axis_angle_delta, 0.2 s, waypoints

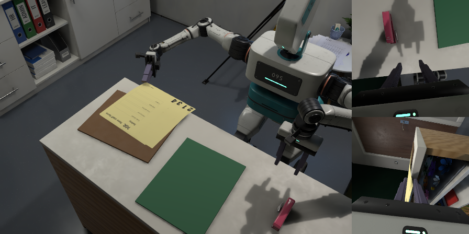R 413 -527 1, 87 50 0, -1 0 -100, 22. L 489 229 78, 7 0 -100, 5 -100 0, 60. Base. Camera 1230 355 1026, -52 -44 -73, -63 77 -1

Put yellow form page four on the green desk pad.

right position: 0.0 0.0 0.0; rotation: 0.06 0.18 0.98 0.1; gripper: 0.1
base: 0.0 0.0 0.0
